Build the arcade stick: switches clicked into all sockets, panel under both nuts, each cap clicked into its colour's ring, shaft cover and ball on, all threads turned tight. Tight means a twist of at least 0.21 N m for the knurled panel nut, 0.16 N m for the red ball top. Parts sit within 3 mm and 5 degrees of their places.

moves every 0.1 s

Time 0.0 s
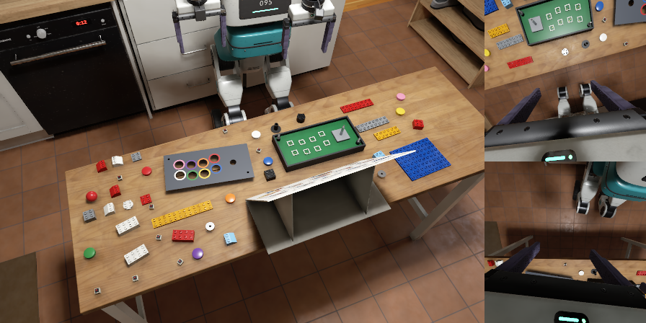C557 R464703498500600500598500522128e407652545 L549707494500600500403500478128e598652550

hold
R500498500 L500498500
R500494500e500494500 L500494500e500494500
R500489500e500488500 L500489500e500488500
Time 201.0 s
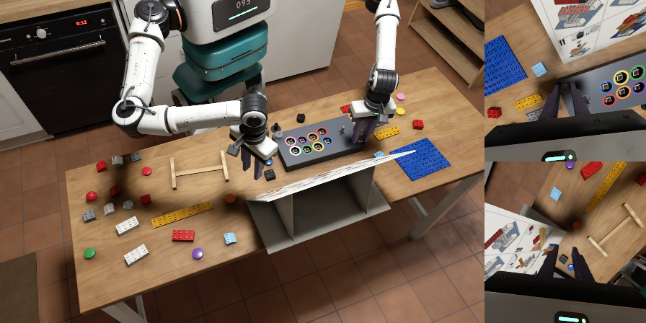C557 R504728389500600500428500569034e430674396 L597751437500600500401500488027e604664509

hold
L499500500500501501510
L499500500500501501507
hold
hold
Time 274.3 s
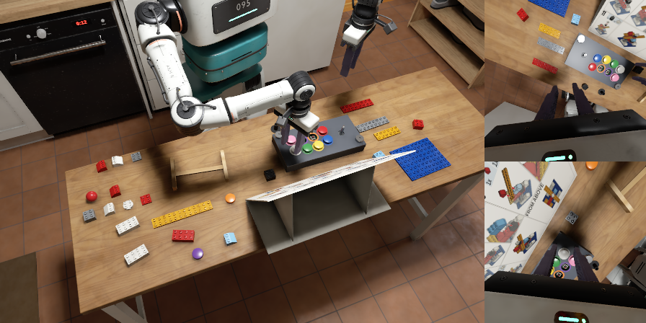C557 R536739421500600500429500570043e463680402 L582708474500600500439500420037e610649544

R447504474500495501500
R448506471501495501500
R450506468501495501500
R452505465500495501500
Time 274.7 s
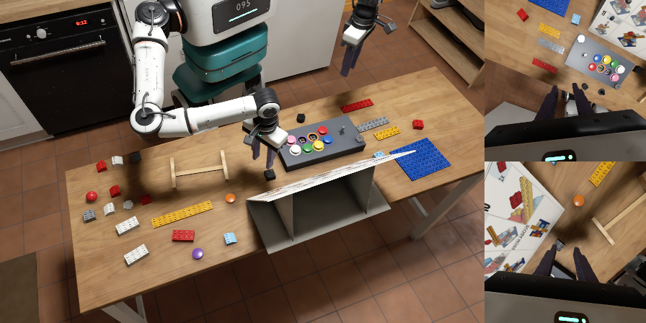C557 R510742406500600500423500564043e439681397 L582708474500600500439500420037e610649544

R454505463500495501500
R456505461500495501500
R458506459500496501500
R460506457500496500500
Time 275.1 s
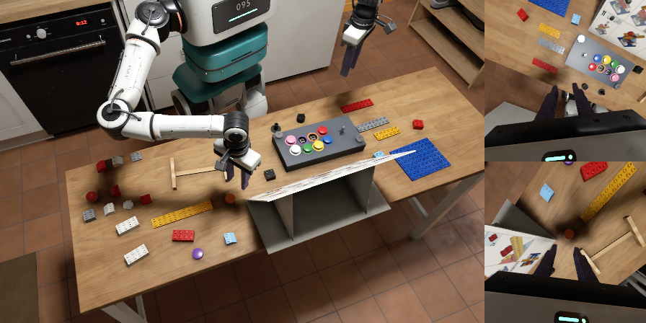C557 R491744388500600500419500559043e419678398 L582708474500600500439500420037e610649544

R463505455500495500500
R465504454500495500500
R467505452500495500500
R470505449499495501500
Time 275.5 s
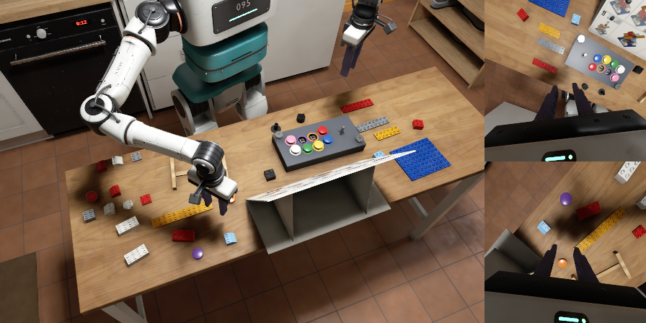C557 R476746367500600501415499552043e409676400 L582708475500600500439500420037e610649544

R473505448499495501500
R477507449499496500500
R480509452499497500500
R485511462499497500500
